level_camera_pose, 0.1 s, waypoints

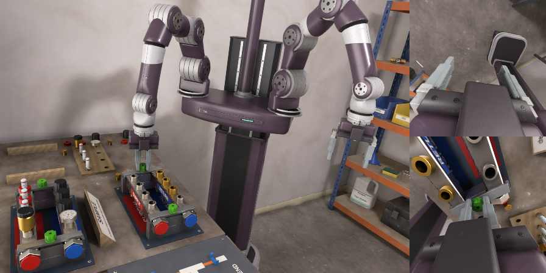R -165 506 966, 0 100 0, -97 0 -23, 23. L 483 374 879, 0 100 0, -94 0 35, 94. Base. Camera 600, 4 36 93, 100 -10 0
R459626491500600500403500477023 L621593470500600500406500535094 B500500500

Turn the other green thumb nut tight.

R459627492500600499403500525019 B500501500
